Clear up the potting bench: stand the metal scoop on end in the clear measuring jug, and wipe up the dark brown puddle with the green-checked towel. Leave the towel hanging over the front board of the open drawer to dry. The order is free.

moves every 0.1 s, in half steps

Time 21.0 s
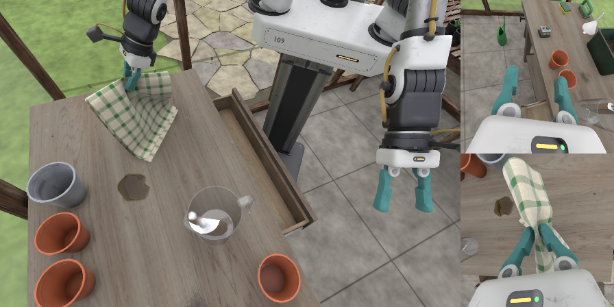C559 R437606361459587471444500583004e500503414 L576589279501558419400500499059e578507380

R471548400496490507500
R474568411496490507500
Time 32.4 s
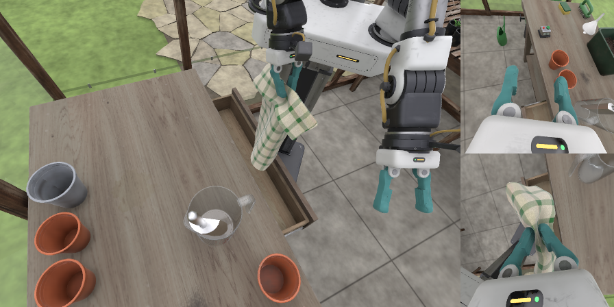C559 R536590345518591462409501460004e491506424 L576589278501558419400500499059e578507380

hold
hold
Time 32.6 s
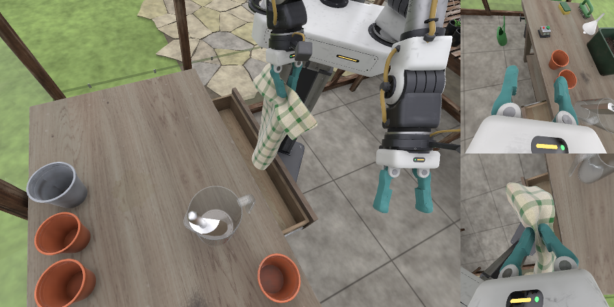C559 R536590345518591462409501460004e491506424 L576589278501558419400500499059e578507380

hold
hold
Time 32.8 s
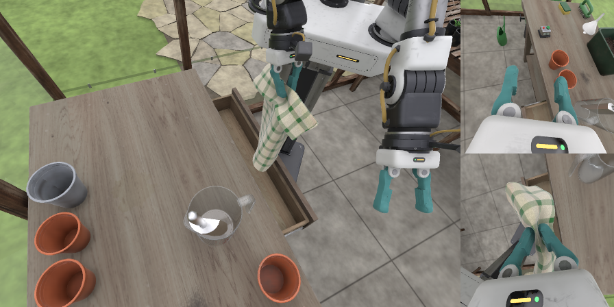C559 R536590345518591462409501460004e491506424 L576589278501558419400500499059e578507380

hold
hold
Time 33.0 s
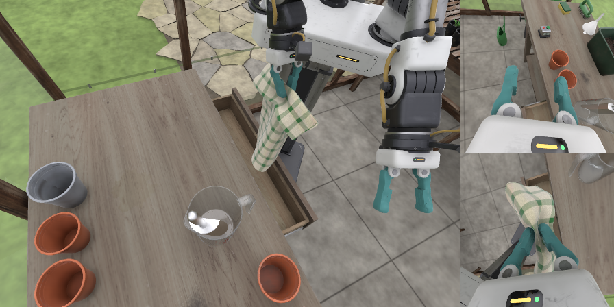C559 R536590345518591462409501460004e491506424 L576589278501558419400500499059e578507380

hold
hold
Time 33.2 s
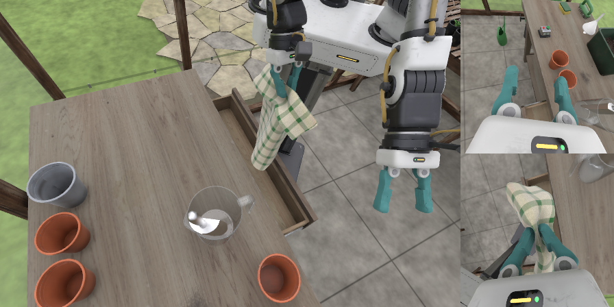C559 R536590345518591462409501460004e491506424 L576589278501558419400500499059e578507380

hold
hold
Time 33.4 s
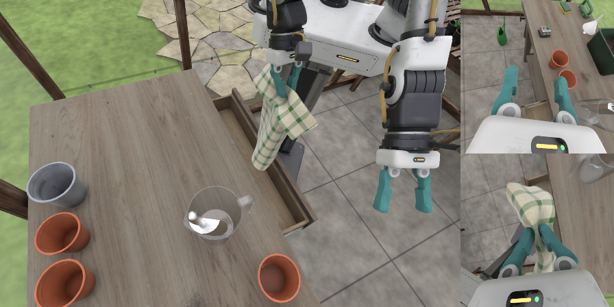C559 R536590345518591462409501460004e491506424 L576589278501558419400500499059e578507380

hold
hold
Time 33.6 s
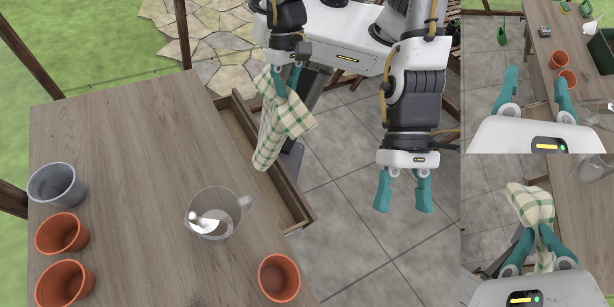C559 R536590345518591462409501460004e491506424 L576589278501558419400500499059e578507380

hold
hold
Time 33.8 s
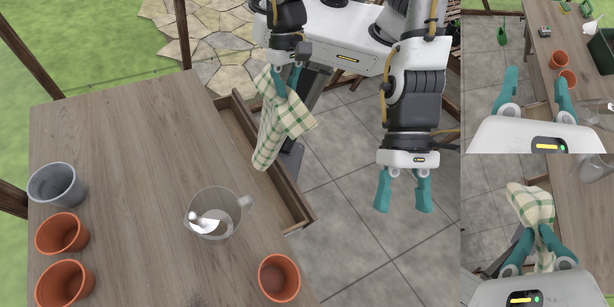C559 R536590345518591462409501460004e491506424 L576589278501558419400500499059e578507380

hold
hold
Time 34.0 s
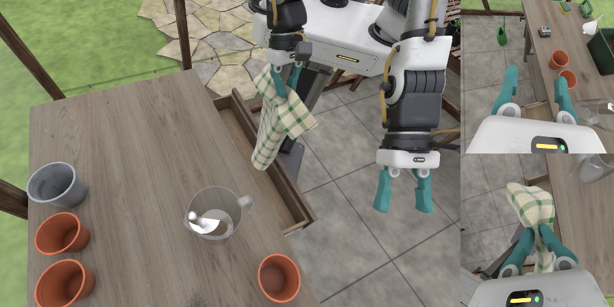C559 R536590345518591462409501460004e491506424 L576589278501558419400500499059e578507380

hold
hold
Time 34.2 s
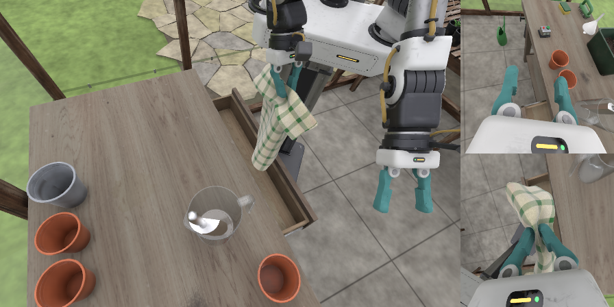C559 R536590345518591462409501460004e491506424 L576589278501558419400500499059e578507380

hold
hold
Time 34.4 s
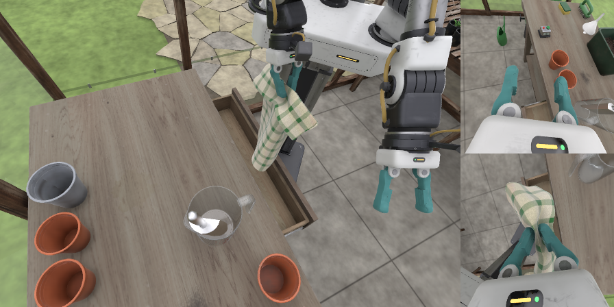C559 R536590345518591462409501460004e491506424 L576589278501558419400500499059e578507380

R504528501
R504562501
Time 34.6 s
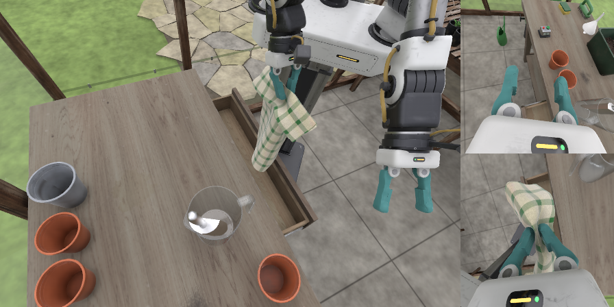C559 R536593345518591462409501460004e491506424 L576589279501558419400500499059e578507380

R506594503
R504604501499500501500
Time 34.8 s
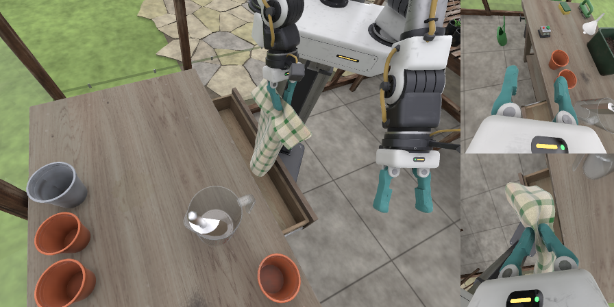C559 R536603345518591462409501460004e494506418 L576589279501558419400500499059e578507380

R504608501e550504410
R504604504e517534416
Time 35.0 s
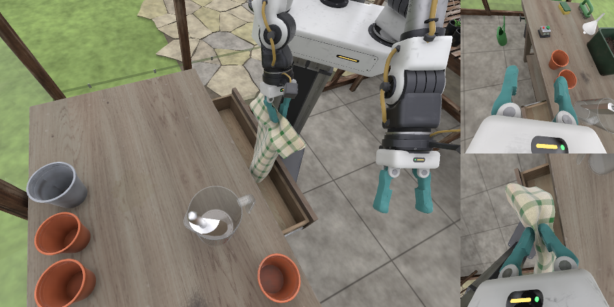C559 R537613344518591462408501460004e499506409 L576589278501558419400500499059e578507380

R507606510e459582427
R512612511e424622438
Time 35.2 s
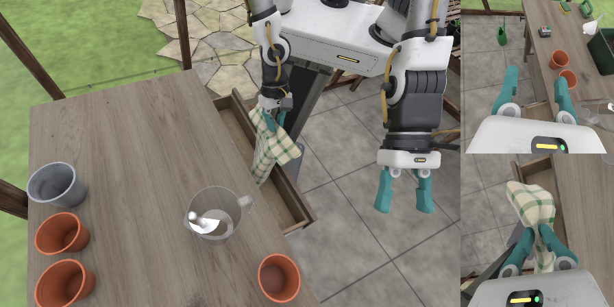C559 R537621345518591462409501460004e497512402 L577589278501558419400500499059e578507380

R523610514e424638446
R536606518e449638452
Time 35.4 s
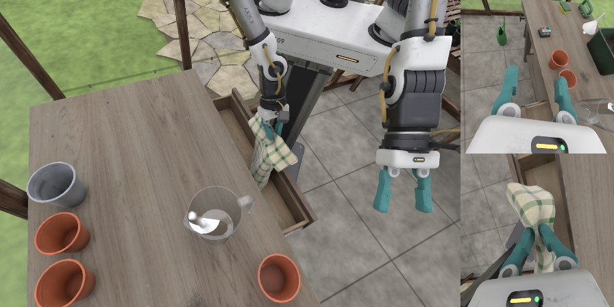C559 R539635346518591462408501460004e489526396 L576589278501558419400500499059e578507380

R556596526e471632455
R569588530e491624458
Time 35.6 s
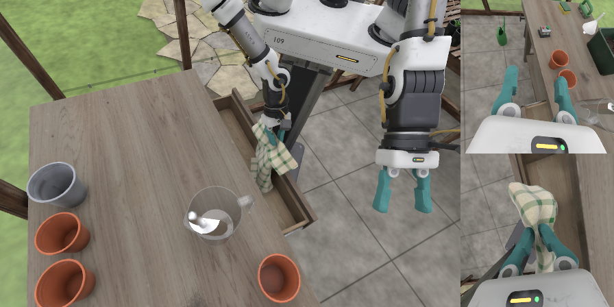C559 R545644348518591462408501460004e486538392 L576589278501558419400500499059e578507380

R574582532e508622460
R571580532
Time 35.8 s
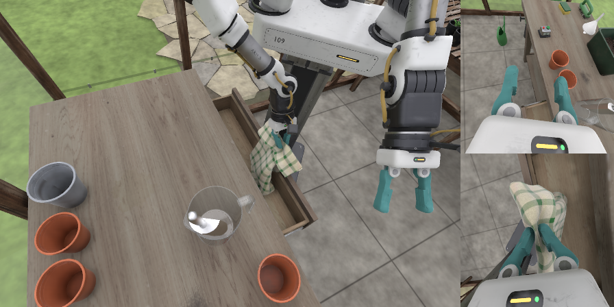C559 R550650350518591462408501460004e486550388 L577589279501558419400500499059e578507380

R563574530
R551566524
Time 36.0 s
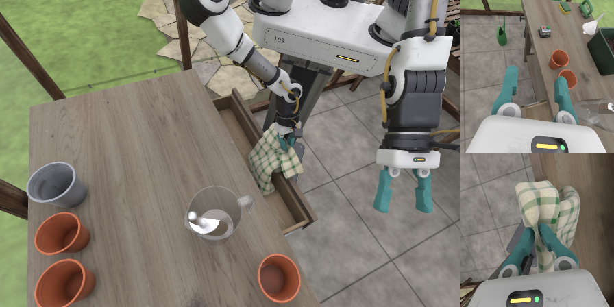C559 R556658353517591461408501460004e489560385 L576589278501558419400500499059e578507380

R539562520
R534562516e524566492
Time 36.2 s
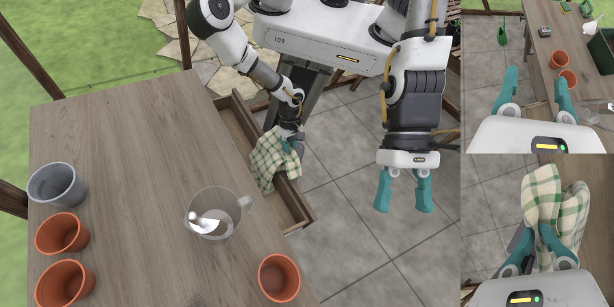C559 R561666355517591461408500460004e492567383 L576589278501558419400500499059e578507380

R529558514e523560497
R526552514e521552498
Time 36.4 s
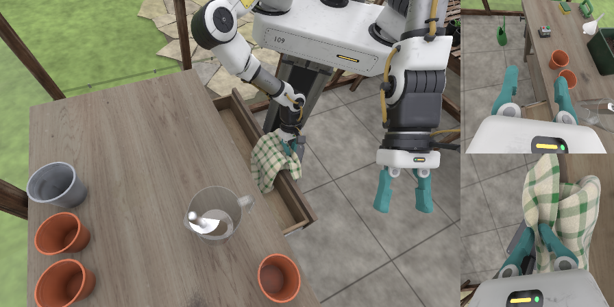C559 R564672356517591461408500460004e494573382 L576589278501558419400500499059e578507380

R516536510e514534500
hold
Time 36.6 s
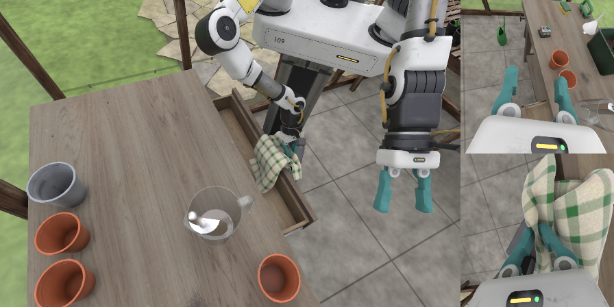C559 R565675357517591461408500460004e496577382 L577589278501558419400500499059e578507380

hold
hold
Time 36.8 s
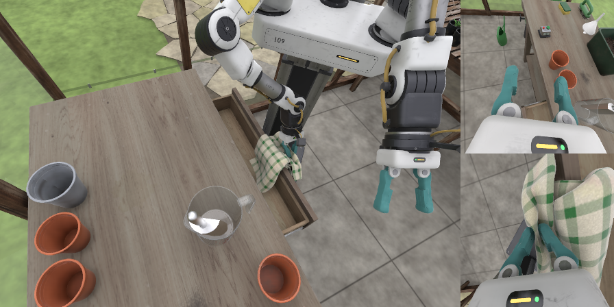C559 R565675357517591461408500460004e496578382 L577589278501558419400500499059e578507380

hold
hold
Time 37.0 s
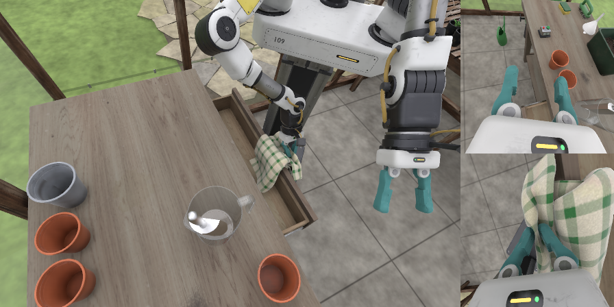C559 R565675357517591461408500460004e496578382 L576589278501558419400500499059e578507380

R501500501500500500540
R501500501500500500540
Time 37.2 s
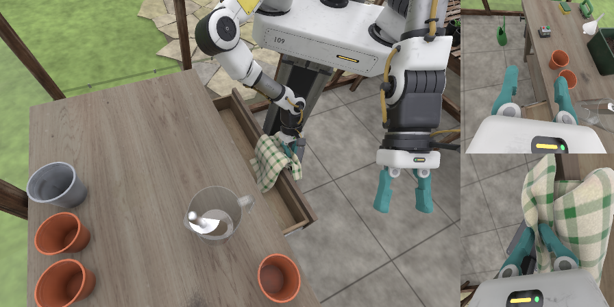C559 R565675357517591461408500460006e496578382 L577589278501558419400500499059e578507380

R501500501500500500540
R500498503500500500534
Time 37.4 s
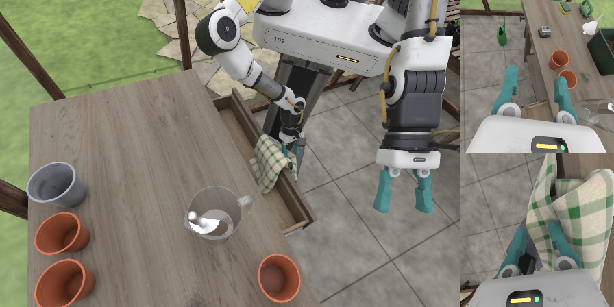C559 R565675357517591461408500460044e496578382 L577589278501558419400500499059e578507380

hold
hold
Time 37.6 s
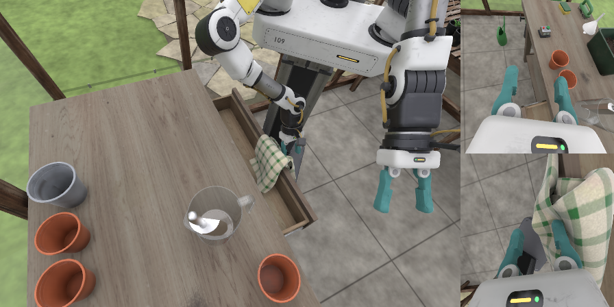C559 R565675358517591461408500460045e496578382 L577589278501558419400500499059e578507380

R500488500
R499464499
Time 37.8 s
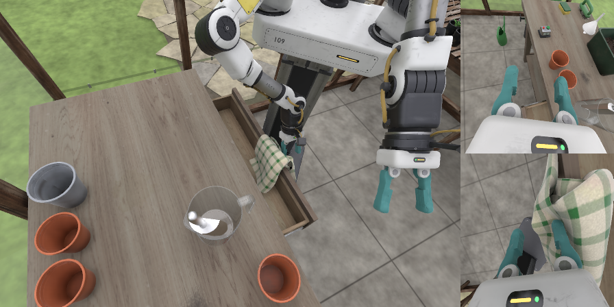C559 R565674357517591461408500460045e496577382 L577589278501558419400500499059e578507380

R496436496e490442490
R490416490499500499500e490414487
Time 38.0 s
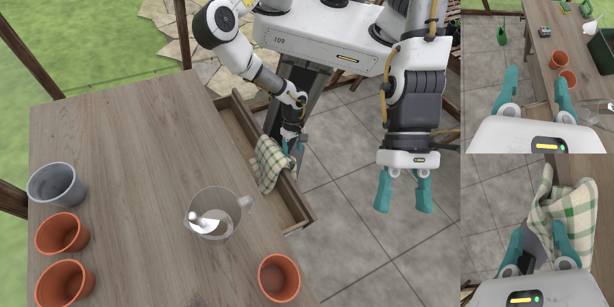C559 R564667357517590461408500460046e495573382 L576589278501558419400500499059e578507380

R481410482499500499507e495392487
R468410470497500497500
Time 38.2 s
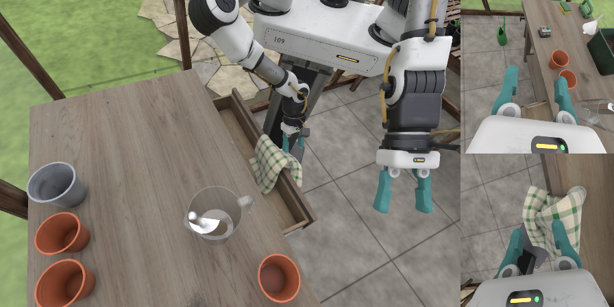C559 R563660355518590461408501460046e494563380 L576589278501558419400500499059e578507380

R461414460496500499512
R457420458496500499500
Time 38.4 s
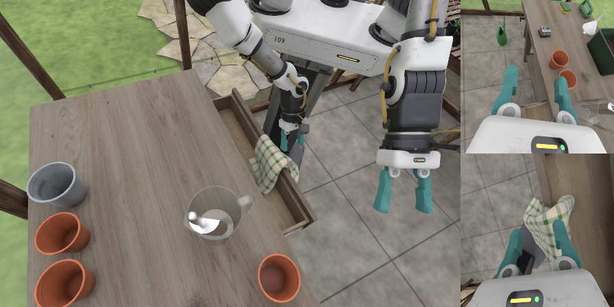C559 R558650351518589459408501460056e492553382 L577589278501558419400500499059e578507380

R458428460496500499511
R465442467
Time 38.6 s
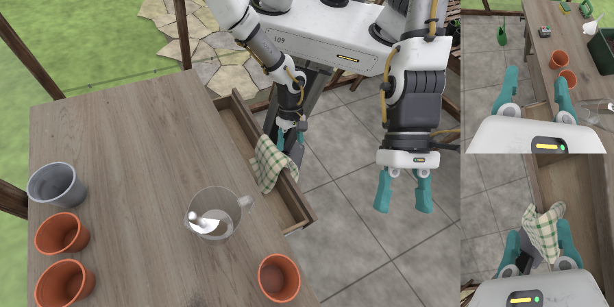C559 R554643347519589458408501460060e491544384 L576589278501558419400500499059e578507380

R475460476
R490480490499500499500
